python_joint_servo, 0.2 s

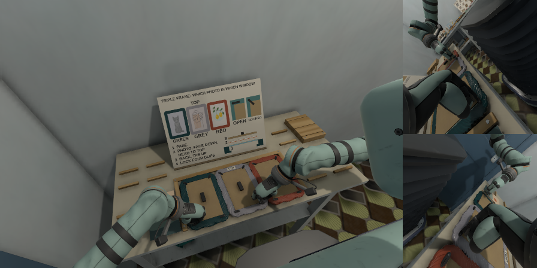R joints 52 49 -67 126 81 -63 9, 310 -36 29, 0 0 -100, 0 100 0, 0, tips 18 37 68, 15 39 104, 5 36 63. L joints 19 66 -31 128 105 -73 -24, 311 194 29, 0 -1 -100, 0 100 -1, 0, tips 18 -38 67, 15 -40 104, 5 -37 63. Torso joints 251. Base. Camera 82 198 659, 69 -14 -71, -27 -96 -7
right.servo_j([0.906, 0.857, -1.167, 2.203, 1.417, -1.099, 0.161])
right.gripper.move(0.000)
right.move_thumb(0.018, 0.037, 0.068)
right.move_index(0.015, 0.039, 0.104)
right.move_middle(0.005, 0.036, 0.063)
left.servo_j([0.330, 1.146, -0.549, 2.230, 1.835, -1.271, -0.417])
left.gripper.move(0.000)
left.move_thumb(0.018, -0.038, 0.067)
left.move_index(0.015, -0.040, 0.104)
left.move_middle(0.005, -0.037, 0.063)
torso.move(0.251)
base.move(0.000, 0.000, 0.000)

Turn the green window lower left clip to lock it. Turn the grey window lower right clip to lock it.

right.servo_j([0.905, 0.867, -1.165, 2.187, 1.432, -1.089, 0.130])
right.move_thumb(0.017, 0.038, 0.068)
right.move_index(0.015, 0.041, 0.105)
left.servo_j([0.336, 1.143, -0.550, 2.205, 1.846, -1.276, -0.437])
left.move_thumb(0.019, -0.038, 0.067)
left.move_index(0.014, -0.043, 0.106)
left.move_middle(0.006, -0.036, 0.063)
